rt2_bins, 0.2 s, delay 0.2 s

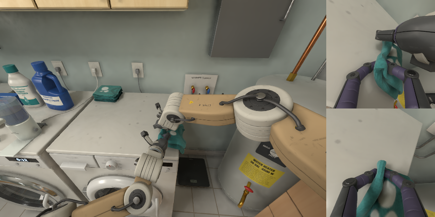R 619 -28 33, 70 8 -71, 33 -92 22, 3, tips 0 -11 145, 0 8 145. L 524 -20 28, 87 -19 -46, 16 -77 62, 3, tips 0 12 145, 0 -8 145. Base. Head -3 36. Camera 114 -4 493, 81 -4 -58, -5 -100 0

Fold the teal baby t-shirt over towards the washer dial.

0 129 131 128 128 128 128 255 128 128 128 128 128 128 128 131 128 128 128 128 255 128 128 128 128 128 128 128 128 128 128 128
